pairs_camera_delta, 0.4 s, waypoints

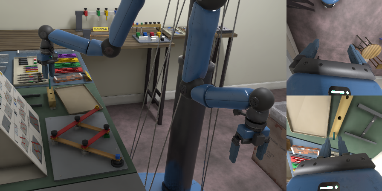R -484 -103 1665, -7 89 45, -65 30 -69, 26. L 355 211 1120, -7 89 45, 97 -5 25, 94. Base. Camera 1604, 7 -89 -45

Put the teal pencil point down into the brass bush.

R: position x=+0 y=+27 z=+13 grip=-7 | L: position x=+0 y=+0 z=+0 | base forward=+0 left=+0 turn_left=+0.0
